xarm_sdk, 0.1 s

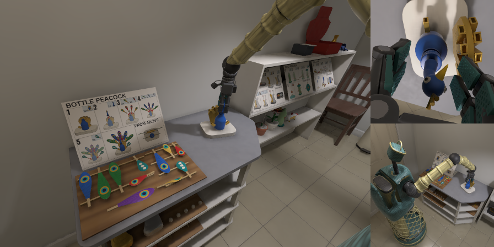R 858 -433 949, 1 1 -100, 82 -57 0, 68. Base. Camera 204 158 1376, 74 -40 -54, -45 -89 4
arm.set_servo_cartesian([857.8, -432.7, 948.6, 180.0, -1.0, 55.1])
arm.set_gripper_position(515)
base.move(0.0, 0.0, 0.0)

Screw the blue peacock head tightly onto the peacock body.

arm.set_servo_cartesian([858.1, -432.8, 948.0, 180.0, -1.0, 81.8])
